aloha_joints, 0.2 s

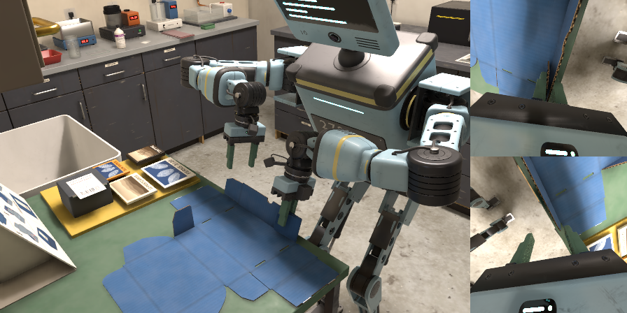R joints 126 43 -89 132 86 -91 15, 409 -155 954, 21 -1 -98, 94 -29 20, 60. L joints 122 27 -98 120 71 -83 3, 456 68 892, 31 -1 -95, -95 3 -31, 10. Torso joints 385. Base. Camera 1094 653 1562, -56 -68 -48, -75 66 -5
[2.122, 0.471, -1.709, 2.096, 1.236, -1.456, 0.059, 0.09, 2.194, 0.756, -1.555, 2.299, 1.499, -1.592, 0.266, 0.55, 0.385, 0.000, 0.000, 0.000]

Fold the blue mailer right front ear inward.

[2.126, 0.467, -1.709, 2.090, 1.244, -1.462, 0.054, 0.05, 2.174, 0.749, -1.627, 2.422, 1.376, -1.564, 0.239, 0.55, 0.382, 0.000, 0.000, 0.000]
